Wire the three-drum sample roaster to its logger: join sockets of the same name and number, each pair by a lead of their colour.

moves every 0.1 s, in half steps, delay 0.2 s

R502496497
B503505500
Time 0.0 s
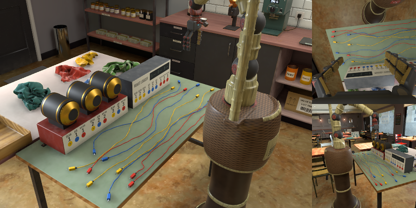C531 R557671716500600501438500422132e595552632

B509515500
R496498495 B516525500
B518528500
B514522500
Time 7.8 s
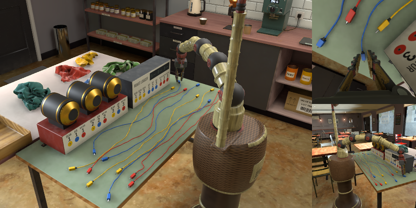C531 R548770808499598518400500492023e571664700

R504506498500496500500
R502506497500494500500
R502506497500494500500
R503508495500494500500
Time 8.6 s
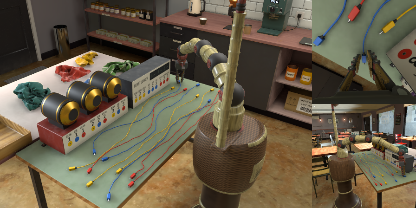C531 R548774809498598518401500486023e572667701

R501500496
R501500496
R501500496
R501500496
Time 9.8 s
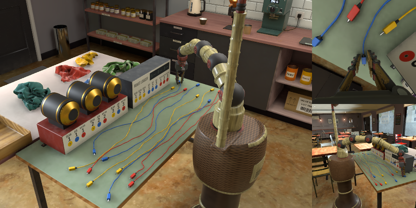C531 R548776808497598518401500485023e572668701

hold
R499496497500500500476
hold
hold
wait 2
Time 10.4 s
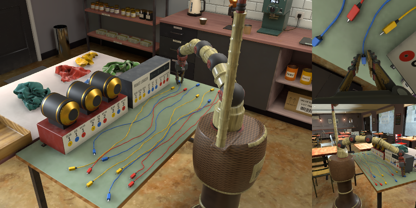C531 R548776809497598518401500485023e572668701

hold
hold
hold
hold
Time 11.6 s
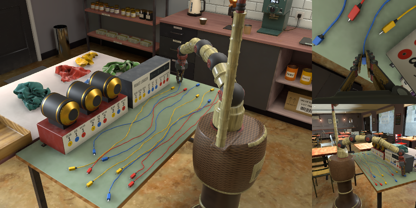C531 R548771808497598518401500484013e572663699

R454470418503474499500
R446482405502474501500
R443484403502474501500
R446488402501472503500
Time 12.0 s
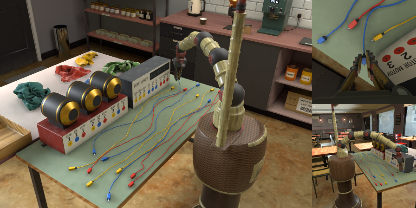C531 R539763793494598520406501467013e569645690

R446488402501472503500
R444486401499472502500
R444486401500472500500
R441486402502472501500
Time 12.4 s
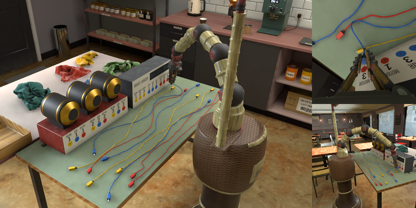C531 R528761776489597520413500451013e565633679

R443486403501472503500
R444488401501472503500
R443492406501474503500
R441500416501474503500
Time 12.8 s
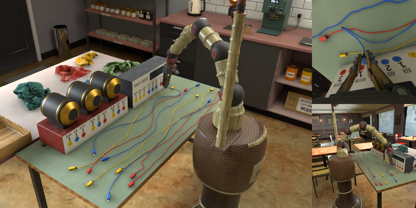C531 R516759756485597518425501434013e561624669

R443510432499474502500
R453520456499476502500
R465524476501480503500
R481518492501488503500
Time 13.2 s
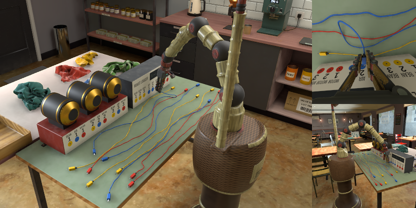C531 R504761740481597516438501421013e556623663

R493510500
hold
R501498498
hold
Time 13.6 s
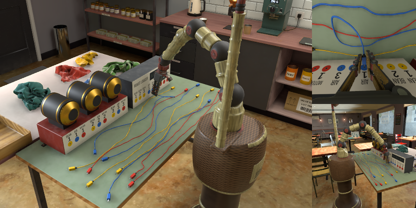C531 R500765739479597514444500417013e554625664

hold
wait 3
R503498499
hold
hold
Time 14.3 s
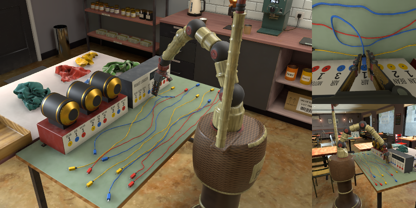C531 R500765739479597515444500417013e554625664

hold
R496492499495500494500
R490490500492500487500
R487490505493500488500
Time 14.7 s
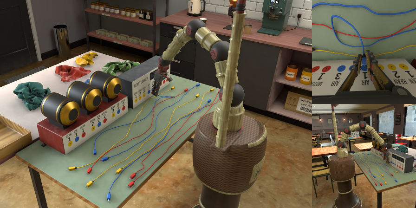C531 R500765739480597513444500417013e553626665

R488496507
R491496506
R491494503501500503500
R491492503
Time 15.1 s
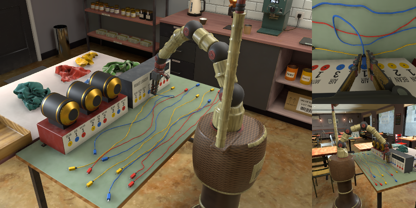C531 R497764741485598510444500417013e551628667

R488492507502500504500
R484492509
R483492510
R483492510
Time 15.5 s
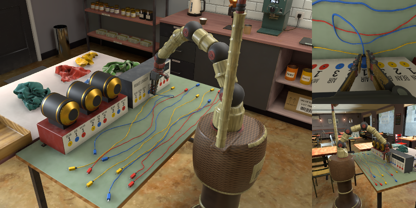C531 R496765741485598509444499417013e550629667

R482490512505500503500
hold
hold
hold
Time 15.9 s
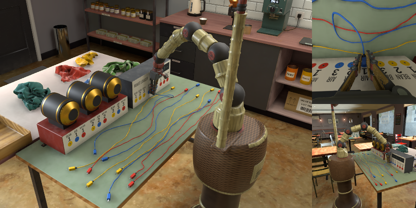C531 R495764742485598509444500417013e549630668

R482490512505500506500
R482490512506500509500
R483490510
hold
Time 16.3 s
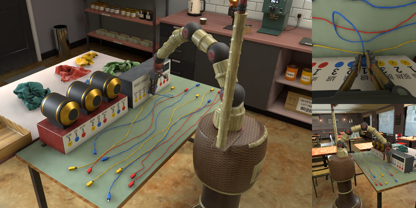C531 R494765742484598510444499417013e549631668

hold
R492492504503500502510
R497494501501500498500
R498496499
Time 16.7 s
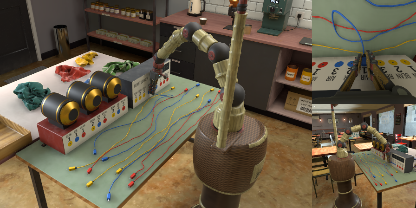C531 R494765742484598510445499417013e549631668

R498496499
hold
hold
hold
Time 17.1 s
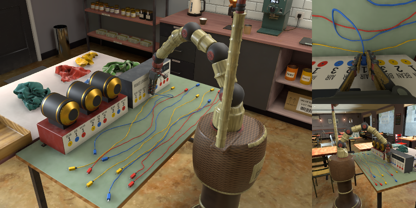C531 R493765743485598510445500417024e549630668

R502496497500500500500
hold
hold
hold
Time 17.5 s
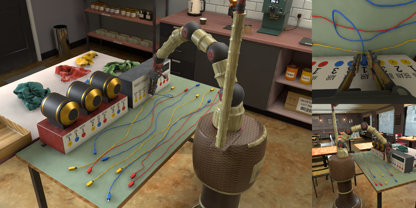C531 R494764743485598510445500417023e549630668

R507484493
R515472486500498500500
R515462471500488500500
R506464456500478500500
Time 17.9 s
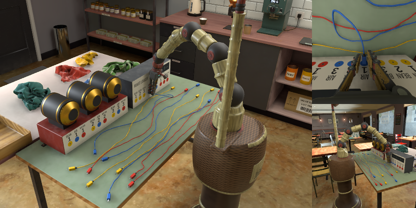C531 R495763742485598510445500417023e550628666

R485474434500470500500
R464488417500464500500
R451496408500460500500
R448500406498460499500
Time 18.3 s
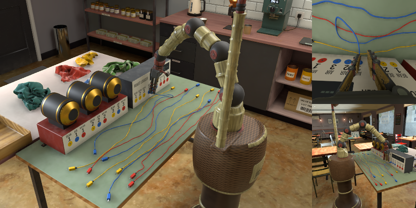C531 R493757729483598507463500407023e551621660

R448500406498462499500
R449500405499462502500
R451498406499460502500
R452500404499460502500
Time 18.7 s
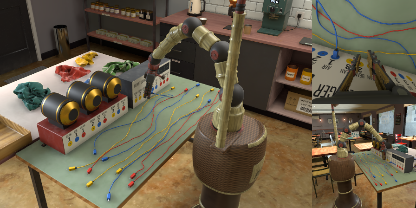C531 R483758713483598503487500401023e545619651

R448502406499460502500
R447500408499460502500
R449500407498462499500
R452500407497462501500
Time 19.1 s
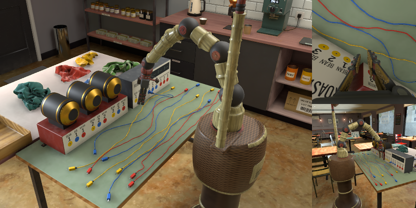C531 R471759693482598498516501401023e540619644

R452500407499460502500
R451500408499460502500
R449500407499462502500
R451500408497462501500
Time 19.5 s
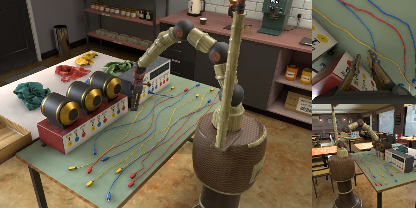C531 R460760674484598493543501410023e533619636

R451500408499460502500
R451500408499460502500
R451500408499462502500
R451500408499462502500
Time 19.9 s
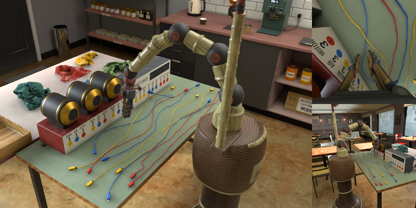C531 R447761652487598488569500428023e526622628

R451500408499460502500
R451500408497460501500
R453500410497462501500
R453500410499462502500
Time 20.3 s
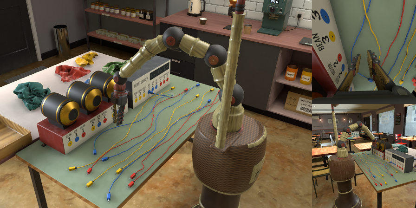C531 R436761633491598485587500450023e519626619

R451500408499460502500
R452500407499460502500
R451502408499462502500
R452504411499462502500
